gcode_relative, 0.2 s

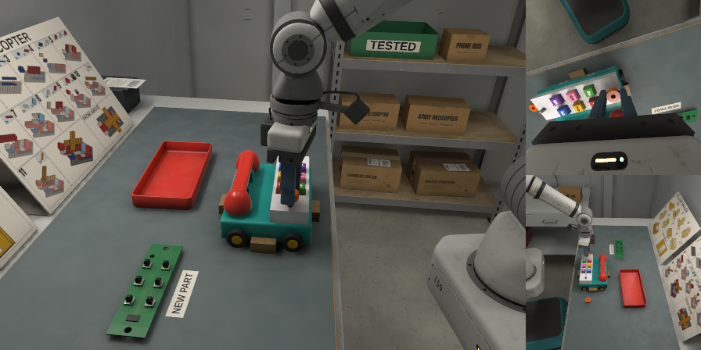R 442 -61 108, -1 1 -100, 38 92 0, 24. Camera 547 510 464, -9 -86 -49, -100 10 2

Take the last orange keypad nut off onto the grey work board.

G91 G1 X0.0 Y0.1 Z4.1 A0.0 B0.0 C0.0 S16.2
